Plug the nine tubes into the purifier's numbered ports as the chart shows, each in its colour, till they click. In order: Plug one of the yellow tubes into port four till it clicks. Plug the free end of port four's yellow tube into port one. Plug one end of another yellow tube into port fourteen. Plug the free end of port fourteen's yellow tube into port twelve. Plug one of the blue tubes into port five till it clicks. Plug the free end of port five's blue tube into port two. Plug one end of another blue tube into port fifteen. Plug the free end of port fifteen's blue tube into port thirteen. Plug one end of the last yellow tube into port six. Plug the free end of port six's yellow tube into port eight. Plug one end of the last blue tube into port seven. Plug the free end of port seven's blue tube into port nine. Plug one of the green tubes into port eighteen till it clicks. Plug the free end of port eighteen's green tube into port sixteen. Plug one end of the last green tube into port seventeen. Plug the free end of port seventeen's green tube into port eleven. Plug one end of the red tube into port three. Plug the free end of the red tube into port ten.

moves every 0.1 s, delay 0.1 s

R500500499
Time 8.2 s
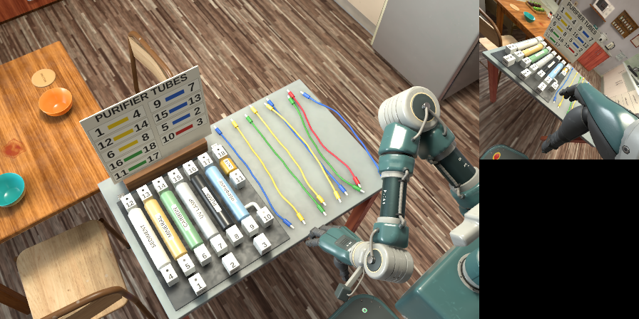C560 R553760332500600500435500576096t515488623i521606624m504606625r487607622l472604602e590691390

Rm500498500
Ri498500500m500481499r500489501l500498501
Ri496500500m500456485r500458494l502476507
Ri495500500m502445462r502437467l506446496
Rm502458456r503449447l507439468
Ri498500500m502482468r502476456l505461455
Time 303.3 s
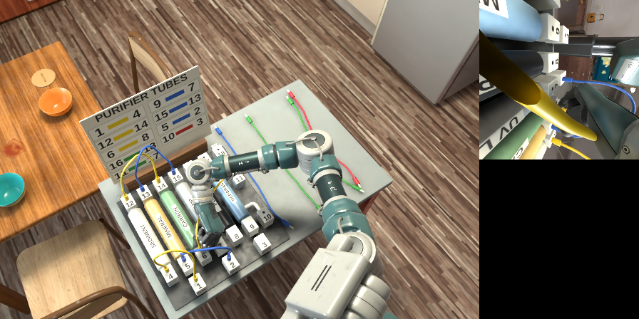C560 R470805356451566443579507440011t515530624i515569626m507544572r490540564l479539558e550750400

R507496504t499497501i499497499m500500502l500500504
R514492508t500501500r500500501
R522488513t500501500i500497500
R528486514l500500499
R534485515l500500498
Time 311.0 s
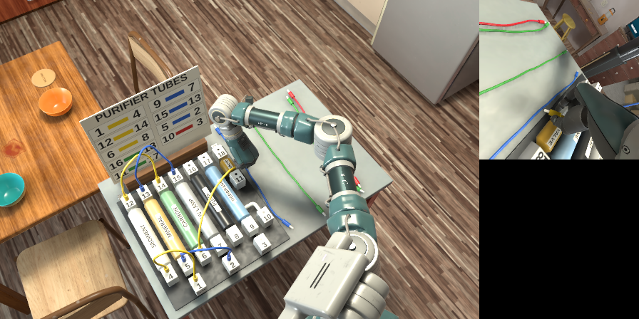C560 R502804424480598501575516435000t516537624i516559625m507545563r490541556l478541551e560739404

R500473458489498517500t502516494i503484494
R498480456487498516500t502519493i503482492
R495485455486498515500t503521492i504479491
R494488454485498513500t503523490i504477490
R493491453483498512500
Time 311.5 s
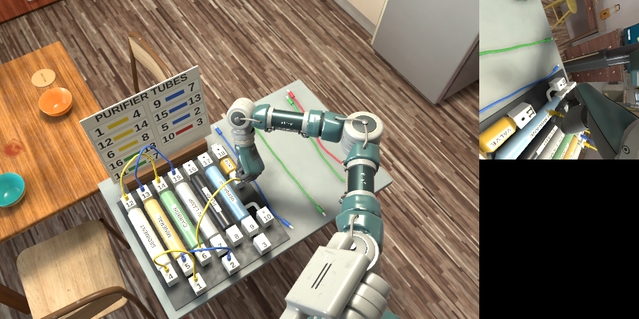C560 R499792400453586479571522433000t516538624i519558625m507545563r490543556l478542551e579734402

R493494454482499510500
R494498456481500508500i501477489
R495502459481500507500
R496507462481500505500
R497512466481501503500
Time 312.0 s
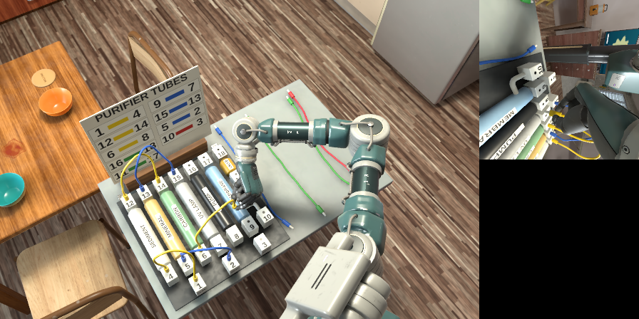C560 R496791378443568454569510428000t515538624i516559625m507545562r490543556l478542551e582736401

R498519473484502502500t504515495i503484494
R498521481488502501500t503508498i501490497
R499514490
R500505496498500500500
hold
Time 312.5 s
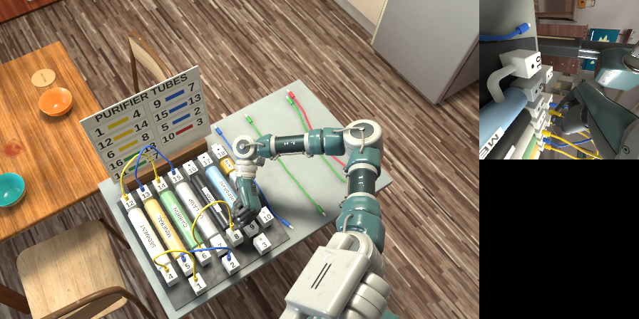C560 R495798370441558444567498426000t517537624i516559625m507545562r490543556l478542551e580740401

hold
hold
R501501499504500502500t500510496
R501503498508500505500
R502504498510500506500
R502503498510500505500
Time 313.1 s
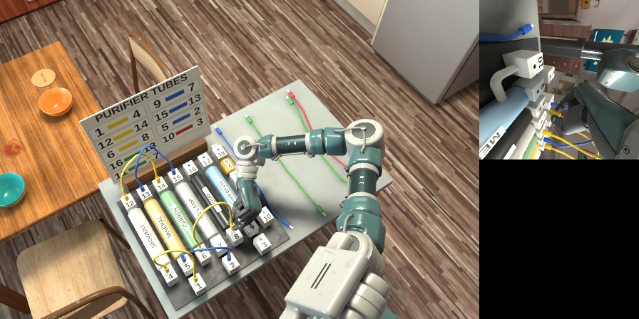C560 R495799370438559448567506426000t517537624i516559625m507545562r490543556l478542551e582739401

hold
R500500499503500501500t499509497i502490496
R500500499
hold
hold
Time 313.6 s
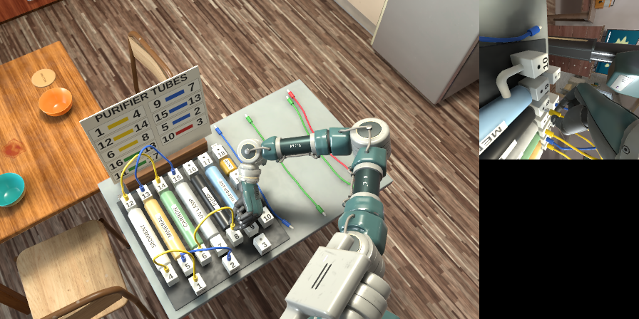C560 R495799370436561453567513427000t517537624i516559625m507545562r490543556l478542551e583738401

hold
hold
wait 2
R500501498498500499500
R500502498496500497500
R500504499496500497500
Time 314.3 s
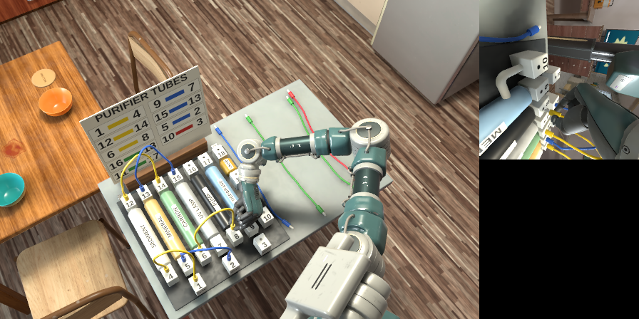C560 R495800370437560451567510427000t516537624i516559625m507545562r490543556l478542551e582739401

R500504499
R500505499
R500505498
hold
R501502499t500510497i502488496
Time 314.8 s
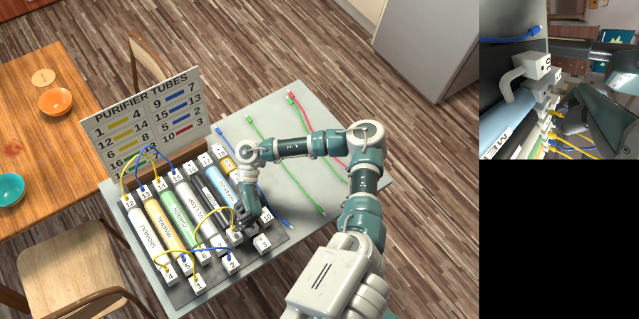C560 R495802370438560450567508426000t515537624i516559625m507545562r490543556l478542551e581740401

Rt501513496i502485495
R500501499t502515495i503483494
Rt502518493i503481492
Rt503520492i504479491
Rt503523491i504477489
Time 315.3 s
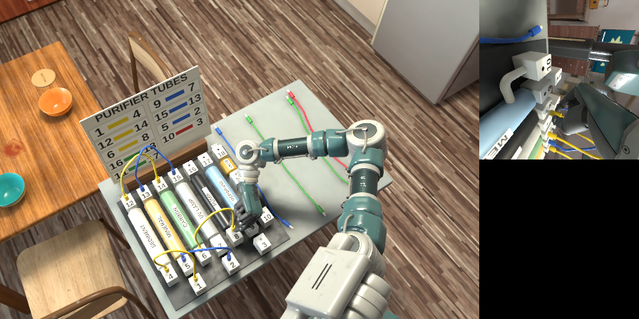C560 R496802370438560450567508426000t515537624i516558625m507545562r490543556l478542551e581740401

Rt503522491
hold
hold
hold
R499501500500500500500
R497501502496500496500t506532483i504467480m500500501
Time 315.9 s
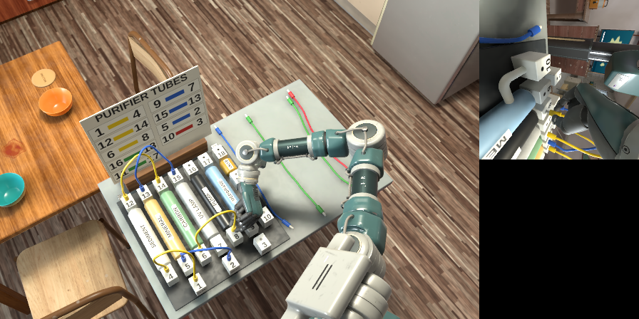C560 R496802370438560449567507427000t515538624i519558625m507545562r490543556l478542551e581740401

R496501504493500493500t506538478i505461475e484505503
R496504504494500494500t507539477i506461474
R497506502
R498508500t505535478i507468478m500500499
R499506499t504528485i505474485
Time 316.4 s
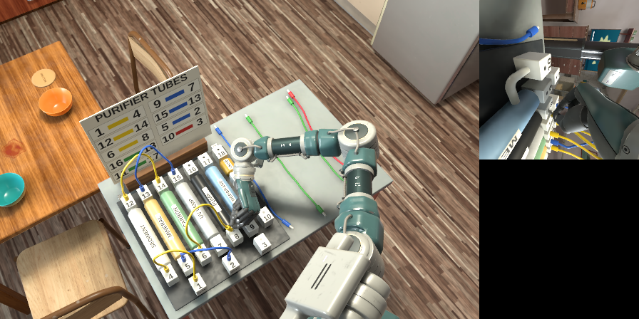C560 R494804371443560445568497426000t516544622i517552623m507545563r490543556l478542551e576742402

R499507500t499494503i498506503m499499510r501497509l501498508
R498507500i499503503m499499512r501497510l501498509
R498507500t500494502i499501502r500498509
R498507499i500499501
Rt500503499i500496499
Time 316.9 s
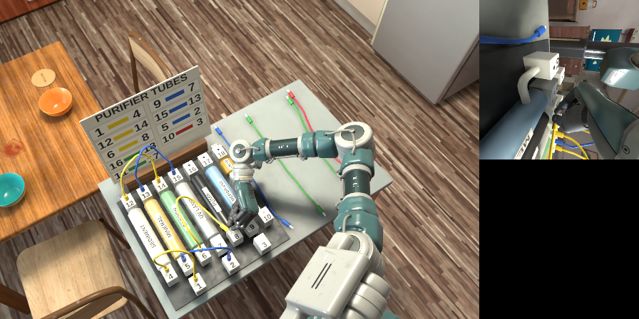C560 R494807372443560444568497427000t515538624i516555626m506544574r490540566l479539559e575744402

Rt502520493i503482492m500500498r500501498l500500499
Rt505535483i507468481m500500497r500500497l500500497
Rt506535480i508465477
R500500499500500500500t505528485i507469482m500500497r500500497l501500497
Rt504523488i505474486m500500497r500500497
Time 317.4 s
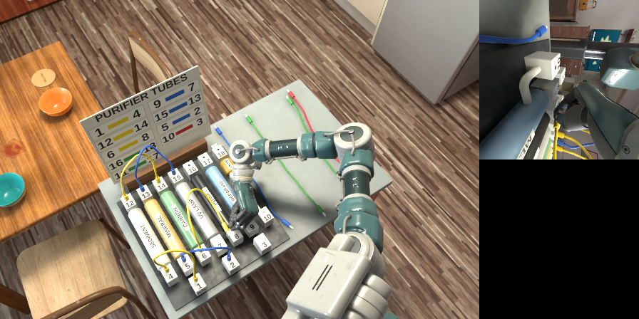C560 R494807372443560444568497427000t514545623i516553625m506544572r490540563l479540557e574744402

Rt503517492i504479490m500500497l501501498
Rt504515494i504481492m500500497r500501498l500501498
Rt503510496i502487494
Rt502507498i502489496m501500500r500501500l500499500
Rt502509497i502488495m500500501l500499501
